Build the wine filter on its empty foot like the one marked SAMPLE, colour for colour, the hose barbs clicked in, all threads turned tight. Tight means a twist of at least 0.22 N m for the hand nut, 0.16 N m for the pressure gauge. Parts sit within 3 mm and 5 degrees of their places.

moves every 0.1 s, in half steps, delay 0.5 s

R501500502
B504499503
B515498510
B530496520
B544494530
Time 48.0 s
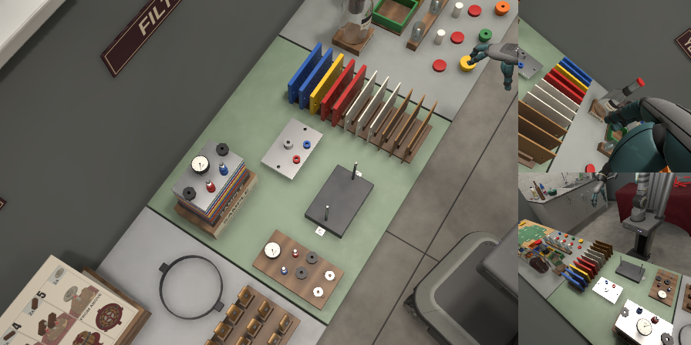C567 R606761415500600500432500574080t513490603i518589604m503590605e664722330

B554492538
B560492542
B563492543
B561493542
B555493538
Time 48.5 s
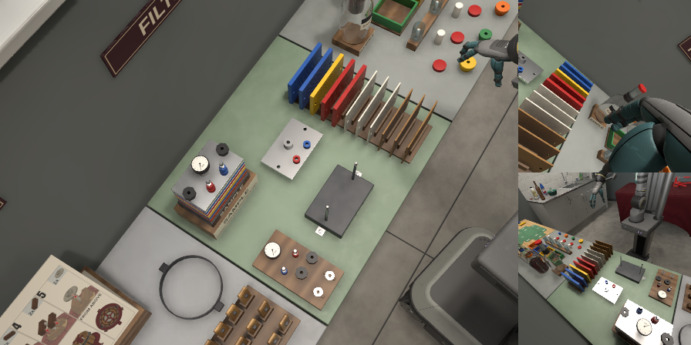C567 R598761419500600500430500571080t513490603i518589604m503590605e660722334

B544494531
B531495522
B516498511
hold
hold
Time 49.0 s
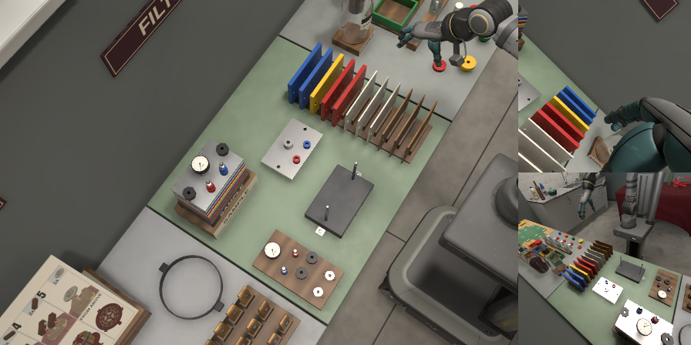C567 R565761432500600500420500560080t513490603i518589604m503590605e641722357

R502498499
hold
hold
R498500501
hold
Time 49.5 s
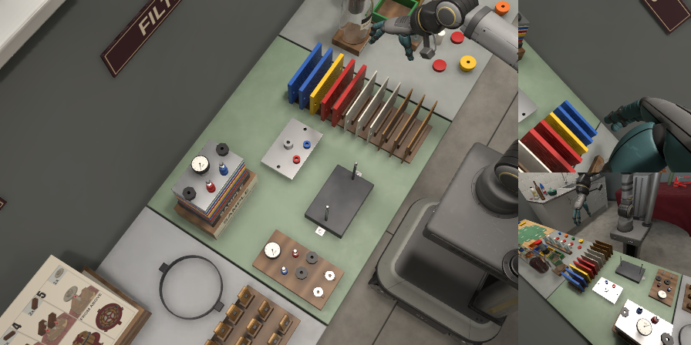C567 R553761435500600500417500556080t513490603i518589604m503590605e630722366

hold
R499502503
R499510503e500510500
R501526502e500526500
R501544502e500542500
R500560500e502552499
R498564501e500556500
R498564501e500556500
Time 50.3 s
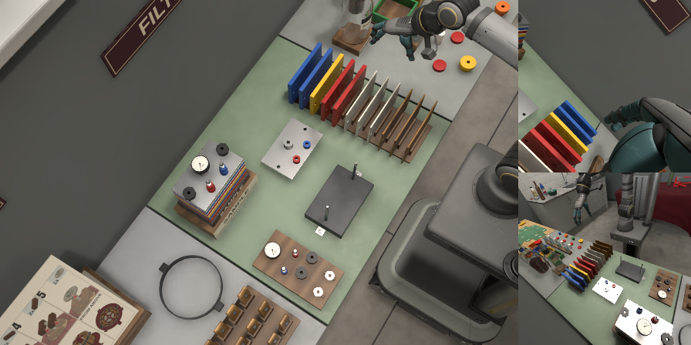C567 R554761435500600500417500556080t513490603i518589604m503590605e630722366

R499558503e500556500
R499556503e500556500
R499556503e500556500
R498554501e500556500
R500554500e500556500
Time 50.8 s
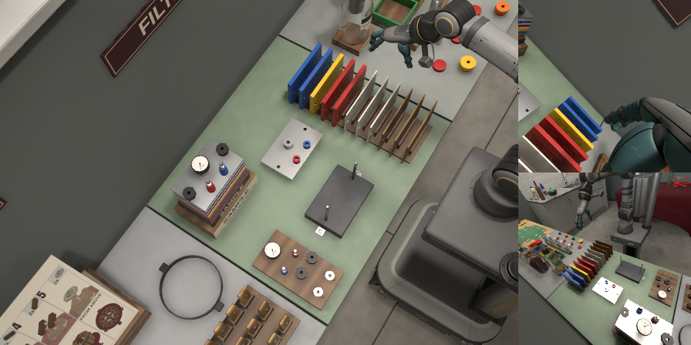C567 R554770435500600500417500556080t513490603i518589604m503590605e630730366

R500546500e500556500
R501532502e500544500
hold
R499504503
hold
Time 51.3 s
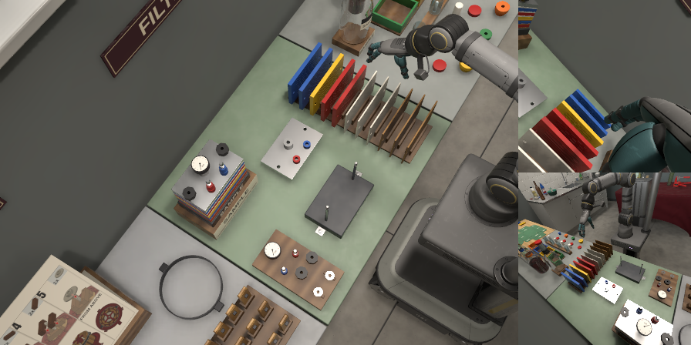C567 R554781435500600500417500556080t513490603i518589604m503590605e630741366

hold
R500502500
R504510500t500506501i500494501m500494500
R509518499499500503500t500511501i500489501m500488500
R513528499499500506500t500511501i500488501m500488500
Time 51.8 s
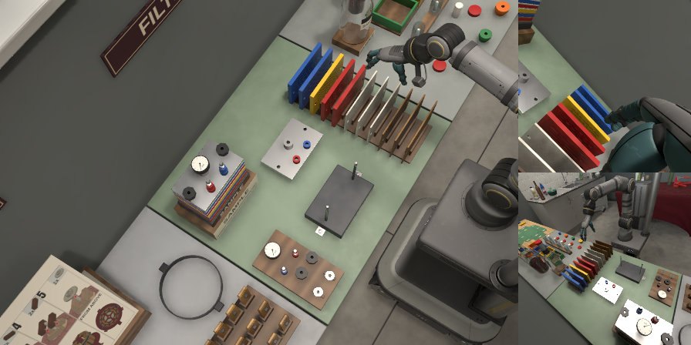C567 R554787435500600500417500556080t513490603i518589604m503590605e630749366

R515536498497500507500t500512500i500489500m500488500
R517542497497500507500t500511500i500489500m500488500
R517544497496500509500t500512500i500489500m500488500
R519546497496500509500t500512500i500489500m500488500
R518546495496500509500t500511500i500488500m500488500
R518546495496500509500t500510500i500488500m500488500
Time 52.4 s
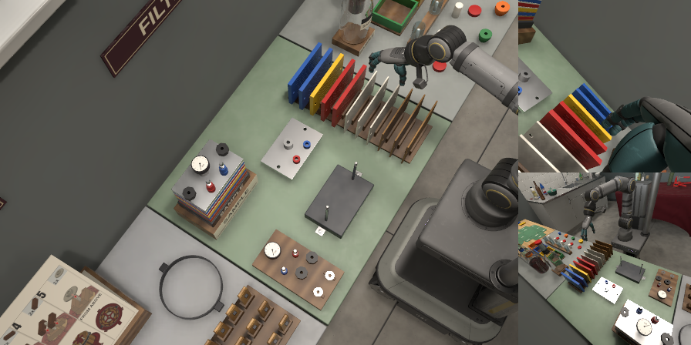C567 R555790435499600500417499556067t513499605i518579606m503580605e631749365

R518544495496498509500t500509500i500494500m500495500
R519544497496498509500t500503500i500495500m500496500
R519544497496500509500t500504500m500498500
R521544496496500509500t501510497i500491497m500495498
R520546494496500509500t500502500i500499500m500499500
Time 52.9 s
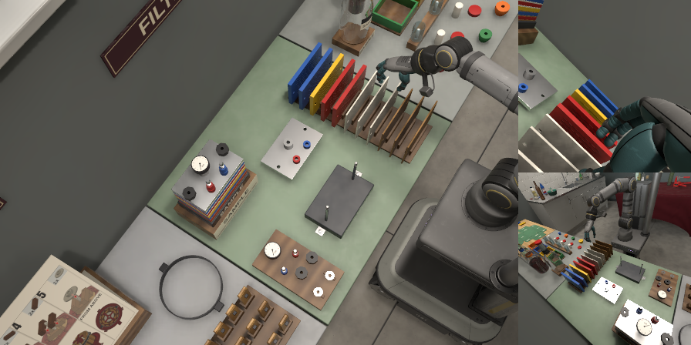C567 R558798434493600498417495556034t513516605i518562606m503562605e635749363

R520544494498500508500
R518544495498500508500i500504501
R518540495498500508500t500499500
R518538498497500507500
R516532499
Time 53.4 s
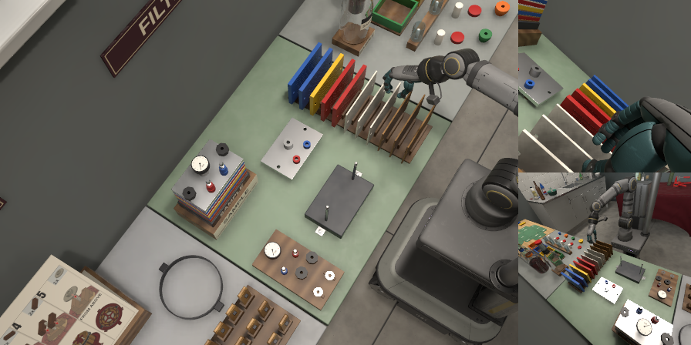C567 R562807433486599495417491555015t513525604i518552605m503554605e638750362

R514526500498500504500
R510522501
R508520502
R506520501
R503518501
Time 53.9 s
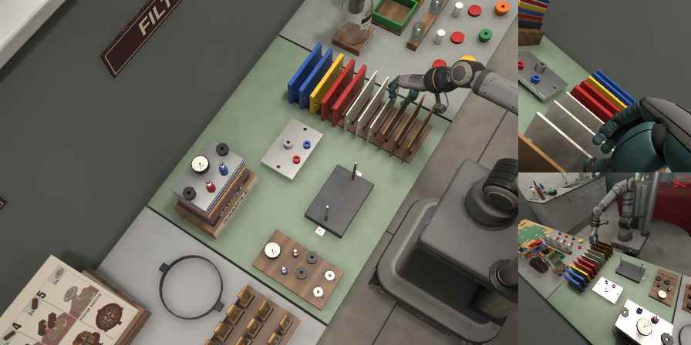C567 R566816432480598494418487555016t513525604i518553605m503554605e642751362

hold
hold
hold
hold
hold
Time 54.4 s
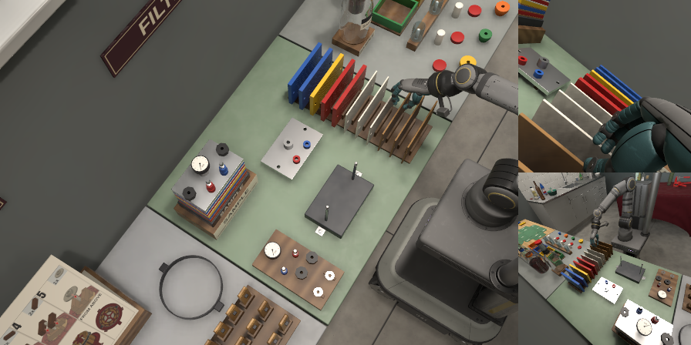C567 R568820432478597493418486556016t513525604i518554605m503554605e643751363

hold
hold
R499500503
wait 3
R498514501502500499500
R500528500
R500538500
R500538500
R500528500
hold
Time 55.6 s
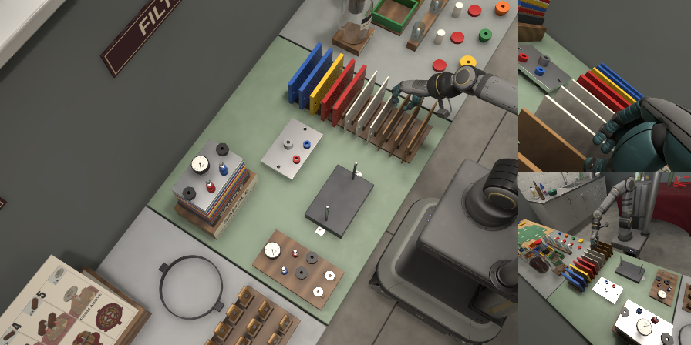C567 R568822432479597493418486556016t513525604i518554605m503554605e643751364

hold
hold
hold
Rt500505500i500496500m500496500
Rt501510498i500494499
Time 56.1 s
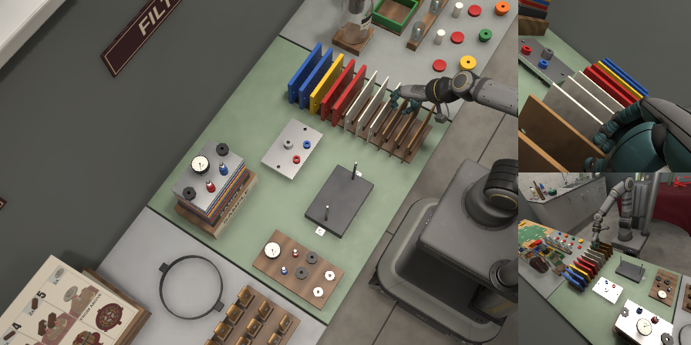C567 R568828432479598494418486555016t513525604i518554605m503554605e642750366

R499500503t501510498i500494499m500496500
Rt502510498i500493498m500497500
Rt501509498i500494498
Rt501510497i500493497
Rt501512496i499492497
Rt501511496m500498499
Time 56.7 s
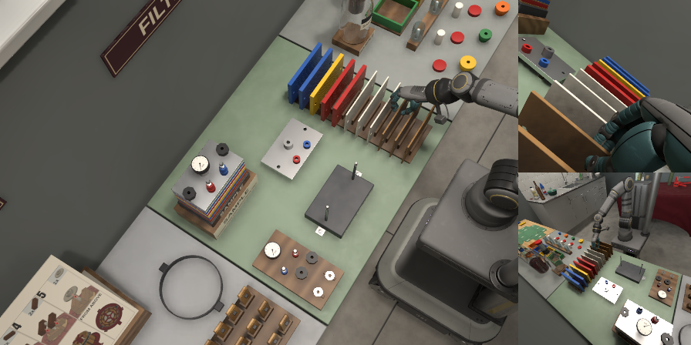C567 R568829431479598494418486555009t513529604i518551605m503551606e641750367

Ri499492497m500497498
Rm500496498
Rm500495498
hold
hold
R498484501
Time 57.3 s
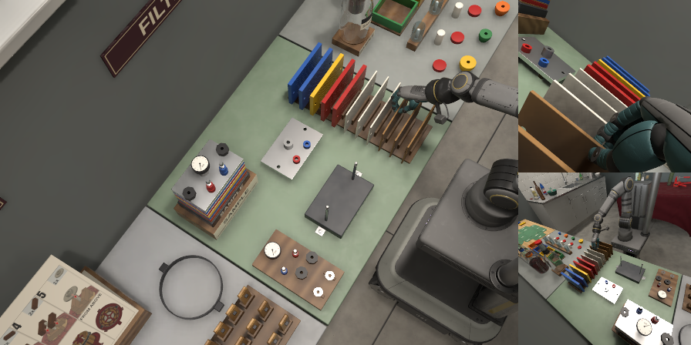C567 R568829432479598494418486555000t514536603i518548605m503549605e641750367

R498464501
R498432501
R498406501
R498382501502498499500
R496370498503494498500
R486380492512484490500
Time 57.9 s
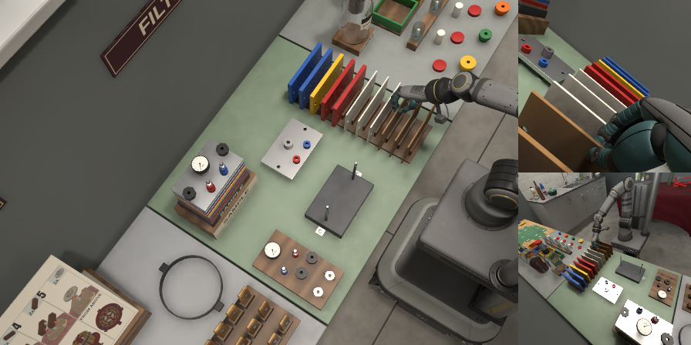C567 R568828432479598494418486556000t514536603i518548605m503548605e641750366

R473400484524472482500
R461434475538456474500
R453460466548444467500
R452480462555436463500
R453490459558434461500
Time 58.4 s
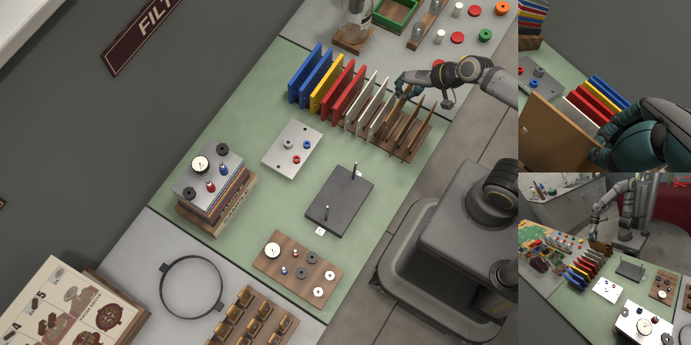C567 R568807431480598495417486554000t514536603i518548605m503548605e644751360

R456496460558432461500
R458496460558432461500
R461498461558432461500
R463498460560432460500
R464500459560432460500
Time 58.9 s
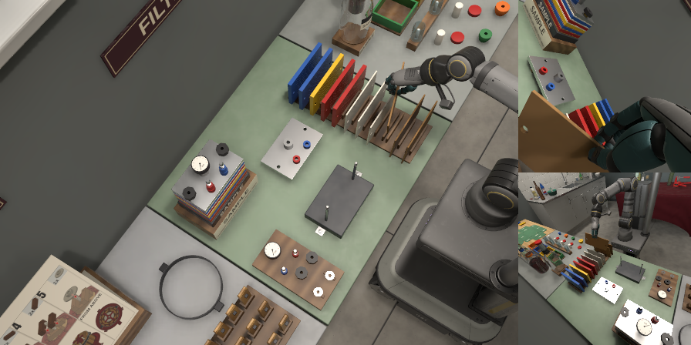C567 R561796426497598520402493520000t514536603i518548605m503548605e643751359

R463502457558432461500
R464504454558434461500
R465506451558434461500
R464508447560432460500
R466510443560432460500
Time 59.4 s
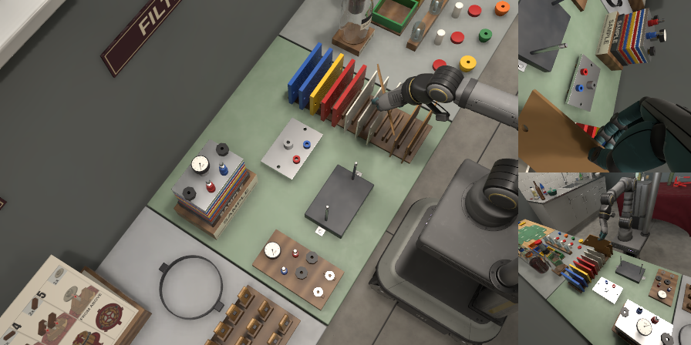C567 R553795419503581559405521476000t514536603i518548605m503548605e642751360

R466512439558432461500
R467514433558432461500
R466518427558434461500
R466522420558434461500
R467528414558434461500
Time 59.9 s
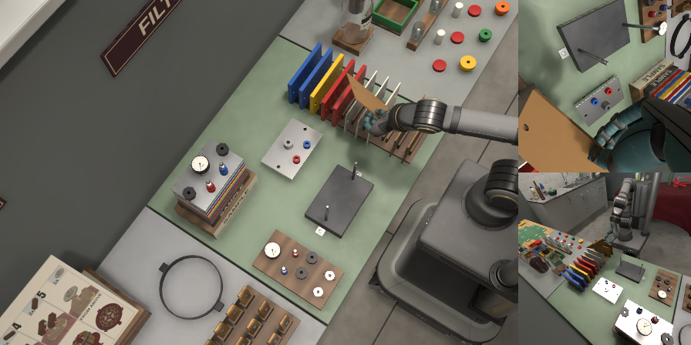C567 R545795410487551585434559454000t514536603i518548605m503548605e641751360

R470534408556434462500
R476540402551442465500
R481546399543450471500
R490548405529464479500
R497550417518478487500
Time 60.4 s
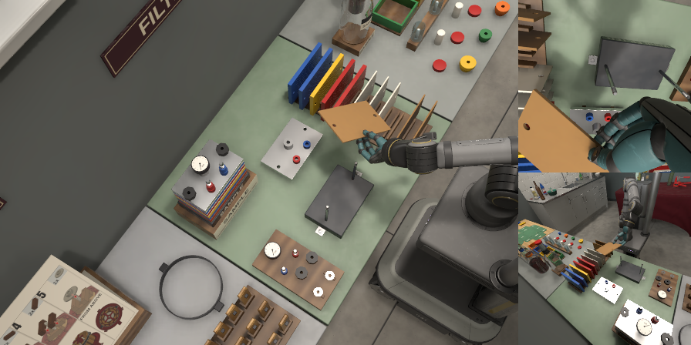C567 R538797396456522587475590464000t514536603i518548605m503548605e640750361

R503548430508488495500
R505546445
R505536464
R503528479
hold
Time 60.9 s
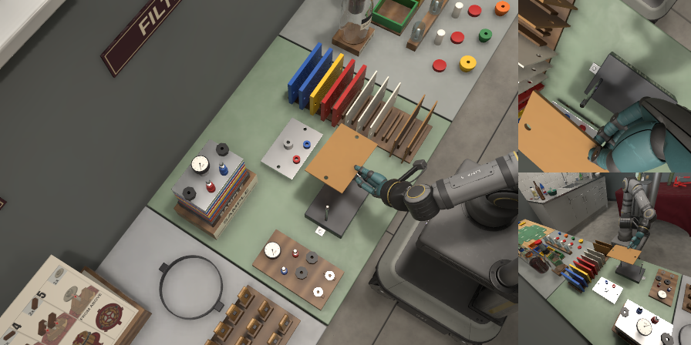C567 R533805375430509571503600491000t514536603i518548605m503548605e634749362

R501508497
hold
hold
hold
R499510503504502495500
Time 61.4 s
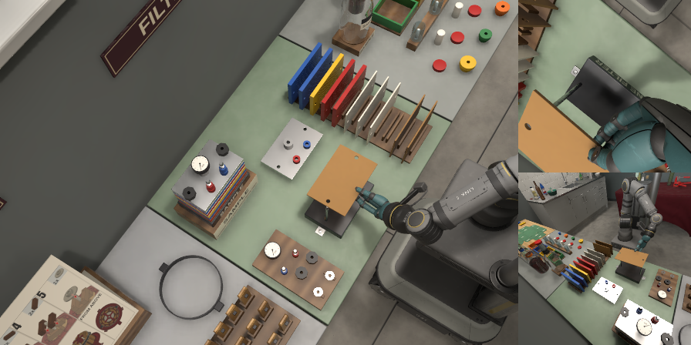C567 R534813366428508569505600494000t514536603i518548605m503548605e628749362

R497518502507504493500
R497526502510504494500
R497528502508502495500
R501526502
R501524502
R501520502
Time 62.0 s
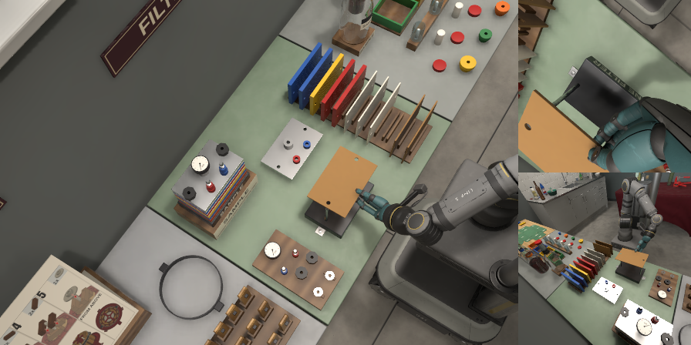C567 R534814365428508569505600494000t514536603i518548605m503548605e627749363

R499520503
hold
hold
hold
hold
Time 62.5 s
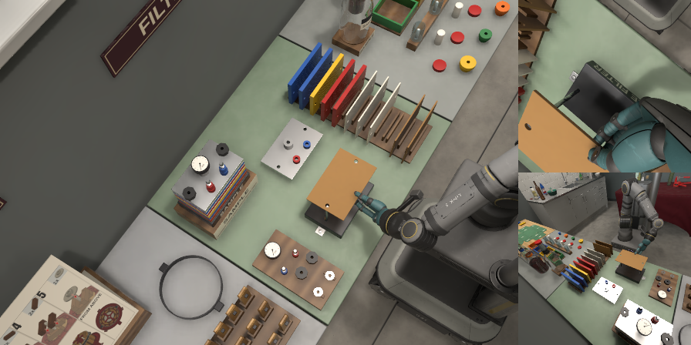C567 R534819365429507570509600499000t514536603i518548605m503548605e620749364

R501504502497502495500
R501510502492502491500
R499532503490502488500
R499554503491500489500
R499576503491500489500
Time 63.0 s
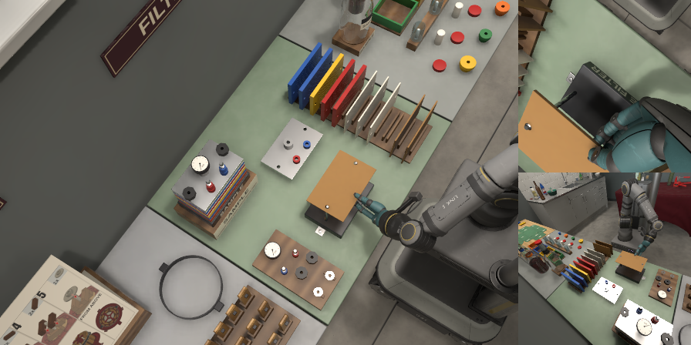C567 R534822365429507570509600499000t514536603i518548605m503548605e618749364

R498584501492500491500
R498574501490500488500
R498556501490500485500
R499534503
hold
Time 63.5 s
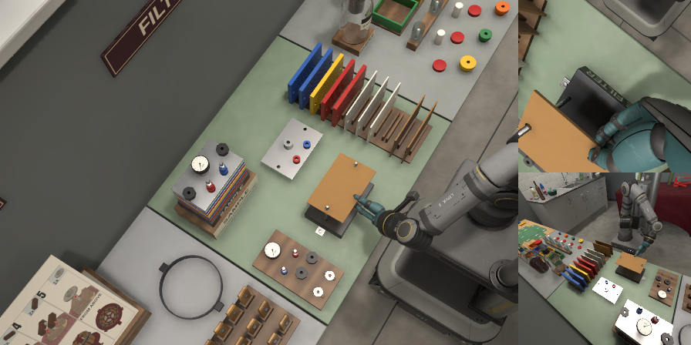C567 R534826365431514571514599495000t514536603i518548605m503548605e615749365

hold
hold
hold
R501500502t500505498i500496499m501500500
R501502502t500499500i500499500m500499500
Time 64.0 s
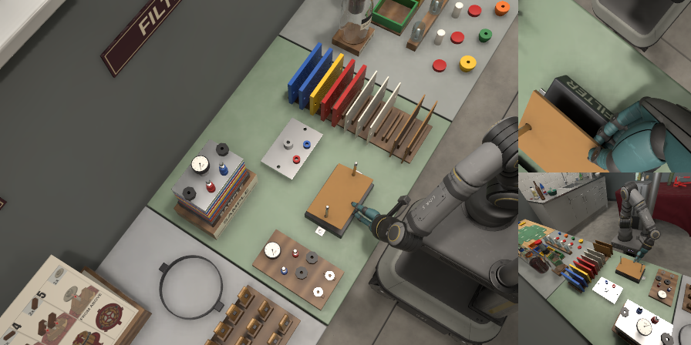C567 R533840365432524570523597489000t514536603i518548605m503548605e605752367

Ri500501500m500501500
R503502501t500499500i500502500m500501500
R506500498t500499500i500503500m500503500
R510500494t500498500i500503500m500503500
R515500490t500492500i500506500m500506499
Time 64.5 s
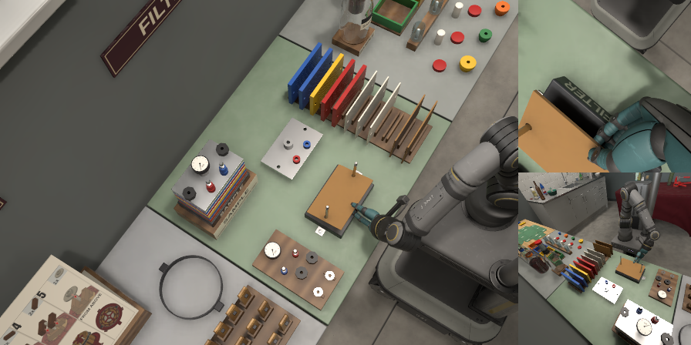C567 R533841365432525570524596489000t514536603i518548605m503548605e604752368

R520502487t499491500i500506500
R525498487498500501500t499492501m500503500
R527488490497502502500i500501500
R527464509492510505500i500499500
R525440532483522511500
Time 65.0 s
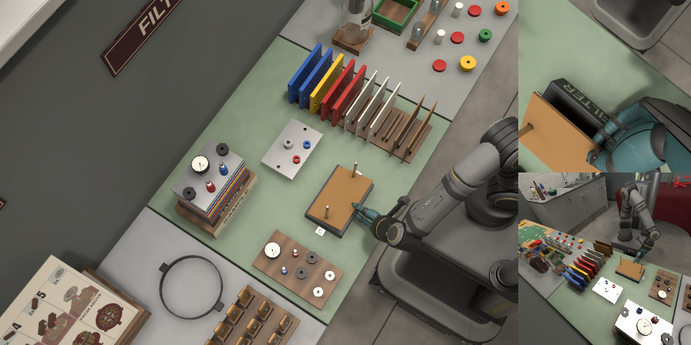C567 R534841365432525569524597489005t514533604i518551605m503551606e605752367

R524422561472538520500
R520414580460552527500
R516418589453562534500
R513426591448570538500
R508434587446572541500
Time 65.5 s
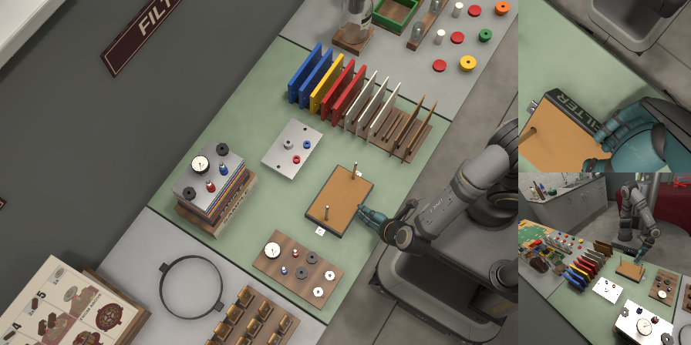C567 R539840363433525570522597487019t513524605i518556605m503555605e609751366

R505442587446574541500
R500448583446574541500
R497452582445574540500
R492458581445574540500
R489462583445574540500
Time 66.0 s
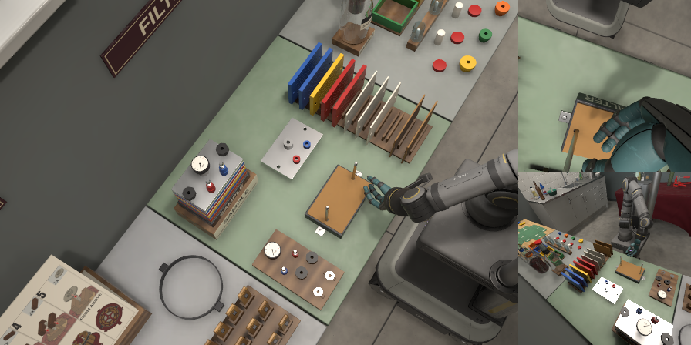C567 R543825378454535582496591459019t513524605i518556605m503555605e632749361

R482468584447574540500
R479472587447572540500
R476476589447572540500
R475480591446572541500
R473486595446574541500
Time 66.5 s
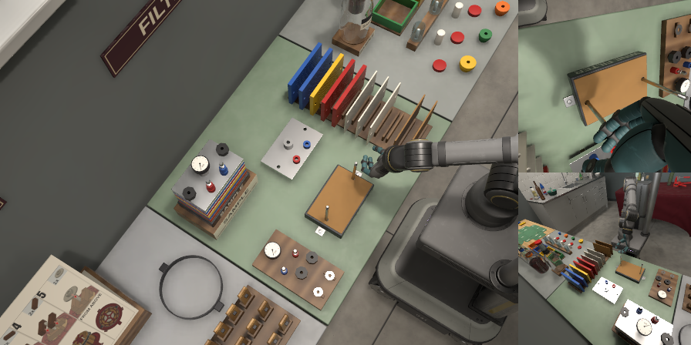C567 R544815394484559579447563443019t513524605i518556605m503555605e638750361

R472492598446574541500
R471496604445574540500
R470502606445572540500
R471506611446572539500
R471512615449572539500
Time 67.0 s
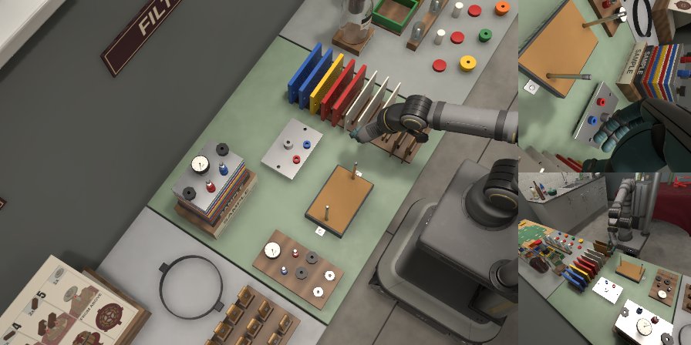C567 R541810410499583556410524463019t513524605i518556605m503555605e633749364

R474518616452568537500
R478524611456560535500
R484532602465546527500
R489538592477534519500
R494542577
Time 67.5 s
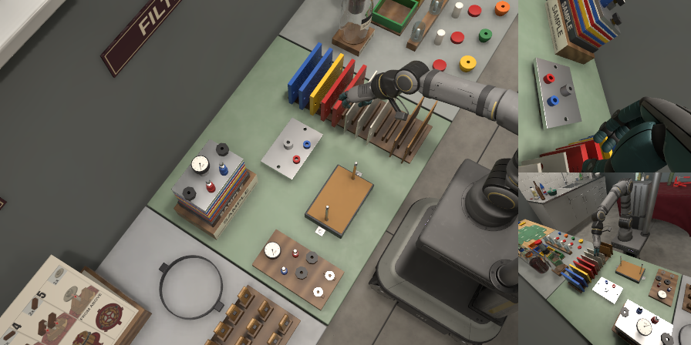C567 R535810429494598520401492511019t513524605i518556605m503555605e623748372

R498544560
R500538540
R501530523
R500516512
hold
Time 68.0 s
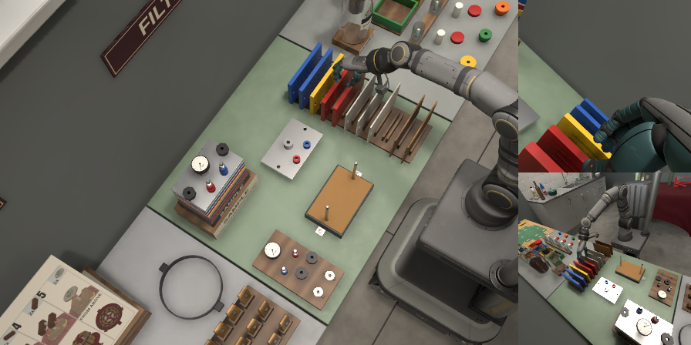C567 R530815449477597497416482552019t513524605i518556605m503555605e612752383

R501502502498500501500
R500500500
hold
R500500500500500500500
hold
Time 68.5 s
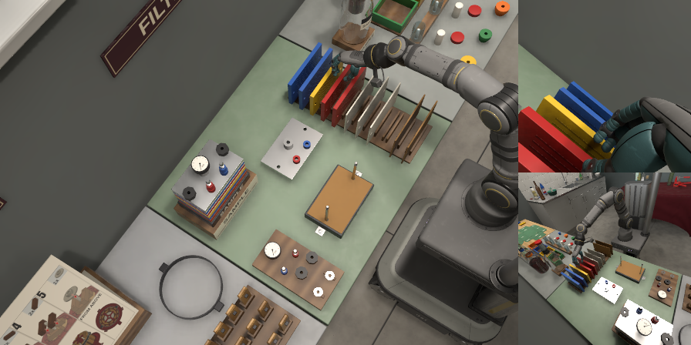C567 R529822458475597496419481555019t513524605i518556605m503555605e607755389

R500502500
R498512501502500499500
R498526501
R500538500
R500538500
R500530500
R500516500
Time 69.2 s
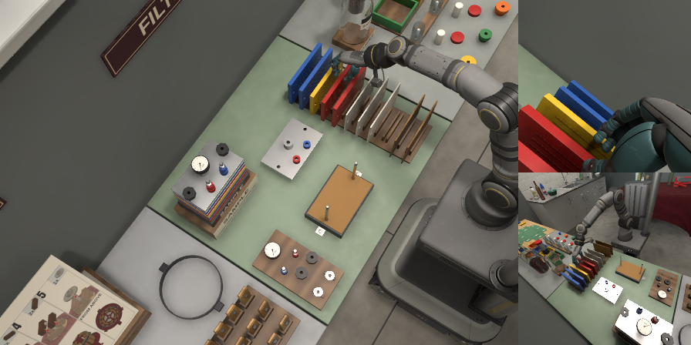C567 R529823458474597496419481555019t513524605i518556605m503555605e607755389

hold
hold
hold
Rt501512498i500495500m500499500
Rt502517496
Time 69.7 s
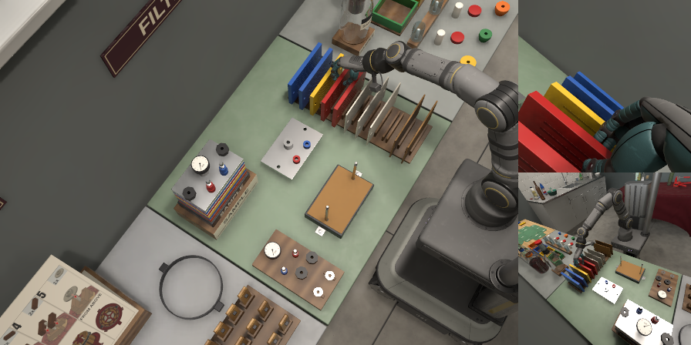C567 R529829458475597496419481555019t513524605i518556605m503555605e606756391

Rt502517495i500495500
Rt503517493i499496500
Rt503519491
Rt502519490m500498499
Rt502519489i499492499m500496498
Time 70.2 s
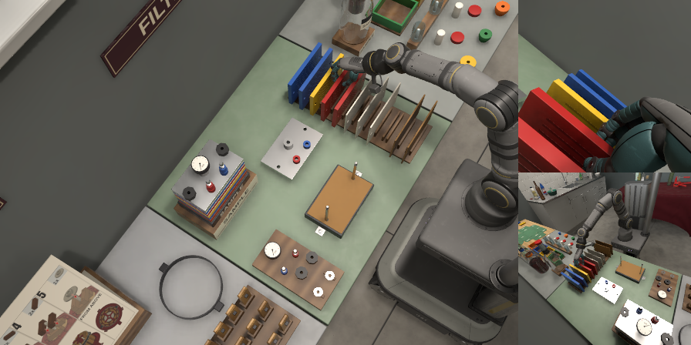C567 R529829458475597496419481555013t513529604i518554605m503555605e606756391

Rt502519488m500493497
Rm501491496
hold
hold
hold
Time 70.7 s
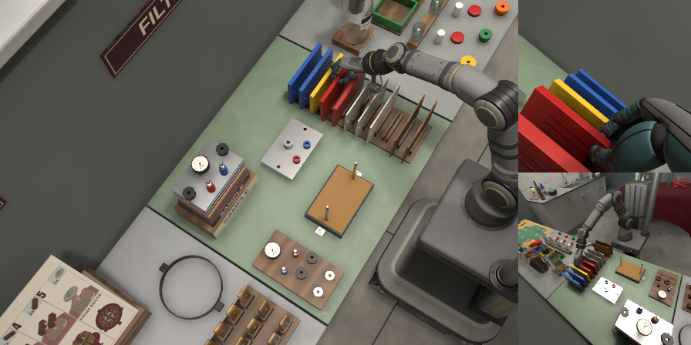C567 R529829458475597496419481555006t514539601i518558607m503558606e606756391

hold
R502498499
hold
hold
hold
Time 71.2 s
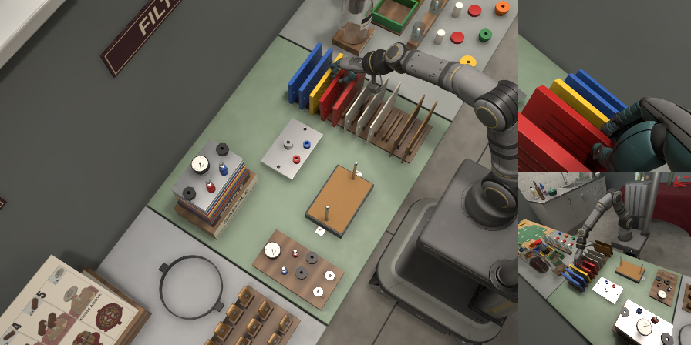C567 R529830458475597496419481555005t514540600i517559608m504558606e606756391

hold
R501498502
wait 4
R500482500
R500462500
R500432500
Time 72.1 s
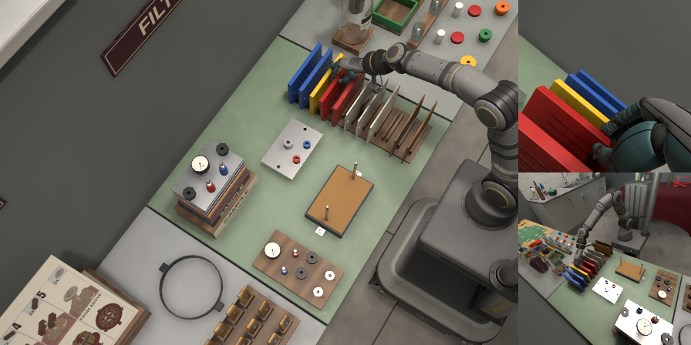C567 R529829458475597496419481555005t514540600i517559608m504558606e606756391

R502408499
R502382499502500499500
R503366493503496498500
R505368478511486491500
R511382458521474484500
R516408431533458474500
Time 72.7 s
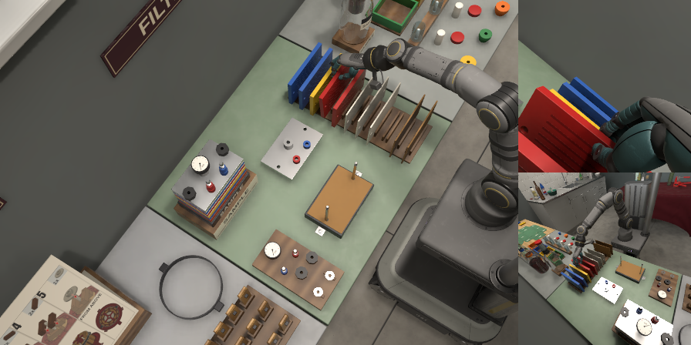C567 R529823458475597496419481555005t514540600i517559608m504558606e607755390

R520430412544446468500
R524450402549436462500
R525462401553432460500
R527470405554432459500
R528474409554432459500
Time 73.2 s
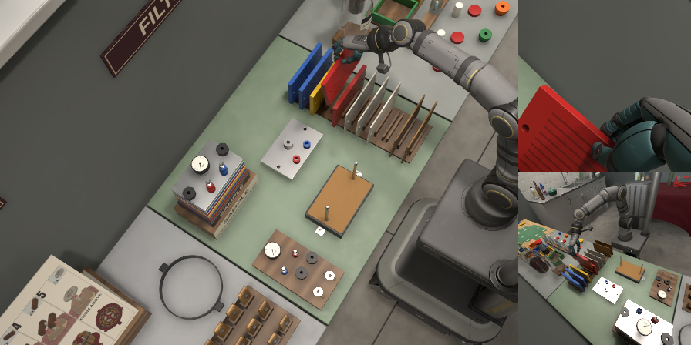C567 R530799454480598502413481546005t515541600i517559608m504558606e611752383

R525478413554432459500
R523482417553432457500
R521488421553432457500
R520490423553432457500
R518494427554432459500
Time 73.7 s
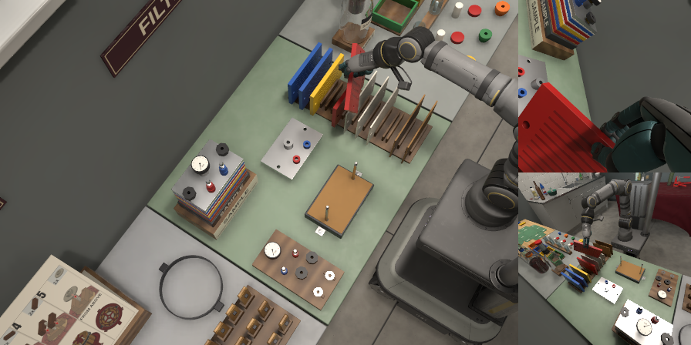C567 R536790436498595532400497501005t515541600i517559608m504558606e621749373

R516496428554432459500
R510500430554432459500
R506504430553432460500
R501510431553432457500
R498512430554432459500
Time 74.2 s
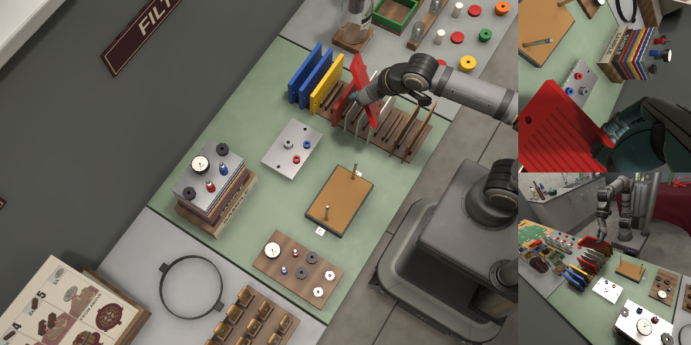C567 R541786420499576565414533461005t516541600i517559608m504558606e630748367

R496518429554432459500
R490520428553432460500
R486526426553432460500
R481532422554432459500
R478540417553434460500
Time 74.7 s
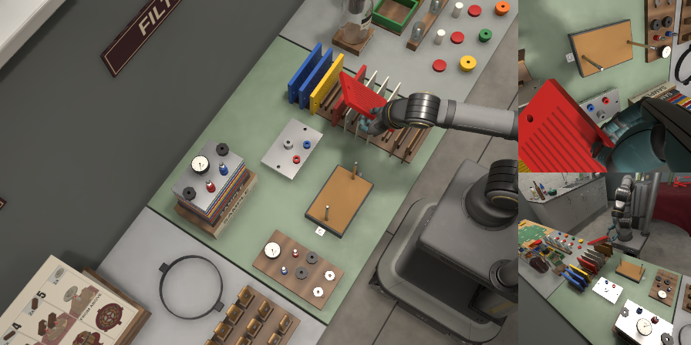C567 R542786407481549585452571448005t516541600i517560608m504558606e636749364

R474546414551436461500
R476554413544444468500
R479560414535454473500
R483564421524468482500
R490564431514482489500
